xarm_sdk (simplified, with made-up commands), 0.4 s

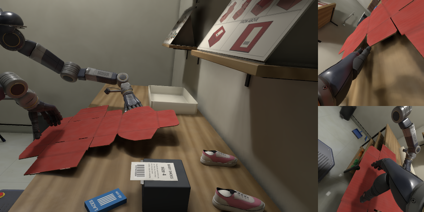R 333 -92 816, 21 0 -98, 7 100 2, 96, tips 15 -12 123, 21 106 124, 5 106 125, -13 107 122, -28 104 102. L 673 145 781, 26 -13 -96, -26 94 -20, 29, tips 55 -104 75, 27 -144 97, 5 -153 102, -18 -145 98, -39 -120 88. Base. Camera 690 -889 1193, 10 95 -30, 99 -8 9
right.set_servo_cartesian([333.2, -91.6, 816.0, 179.0, 12.3, 175.7])
right.set_gripper_position(850)
right.move_thumb(15.0, -12.3, 123.0)
right.move_index(21.1, 106.0, 124.1)
right.move_middle(4.5, 106.1, 125.3)
right.move_ring(-12.5, 106.7, 121.6)
right.move_little(-28.1, 104.4, 102.2)
left.set_servo_cartesian([673.3, 144.6, 781.1, -168.3, 12.2, -161.9])
left.set_gripper_position(261)
left.move_thumb(55.4, -103.8, 74.7)
left.move_index(26.6, -143.5, 96.7)
left.move_middle(4.6, -153.0, 102.3)
left.move_ring(-17.8, -145.1, 97.5)
left.move_little(-39.3, -120.4, 88.5)
base.move(0.0, 0.0, 0.0)

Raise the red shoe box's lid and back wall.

right.set_servo_cartesian([391.3, -99.3, 845.6, 178.8, 17.6, 176.2])
right.move_thumb(14.9, -12.0, 123.1)
right.move_index(21.1, 105.6, 124.3)
right.move_middle(4.0, 105.7, 125.4)
left.set_servo_cartesian([673.2, 144.7, 781.1, -168.3, 12.2, -161.9])
left.move_thumb(55.6, -104.3, 74.4)
left.move_index(26.8, -143.8, 96.1)
left.move_middle(4.6, -154.0, 101.4)
left.move_ring(-17.8, -145.1, 97.6)
left.move_little(-39.4, -122.9, 84.9)
base.move(0.0, -0.1, 0.0)
